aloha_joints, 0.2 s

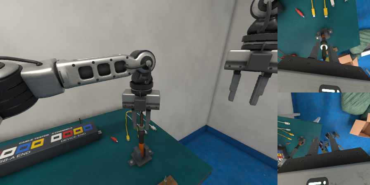R joints 146 46 -123 89 -54 102 -110, 417 -276 266, 0 0 -100, -57 -82 0, 34. L joints 109 9 -91 75 -73 96 -120, 463 -9 148, 0 -1 -100, -12 -99 0, 30. Torso joints 232. Base. Camera 133 0 386, 94 0 -34, 0 -100 0
[1.895, 0.151, -1.595, 1.303, -1.269, 1.672, -2.095, 0.27, 2.552, 0.803, -2.142, 1.545, -0.942, 1.788, -1.913, 0.31, 0.232, 0.000, 0.000, 0.000]

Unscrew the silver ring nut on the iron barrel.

[1.892, 0.146, -1.591, 1.298, -1.276, 1.682, -2.352, 0.00, 2.552, 0.803, -2.142, 1.546, -0.942, 1.788, -1.913, 0.31, 0.232, 0.000, 0.000, 0.000]
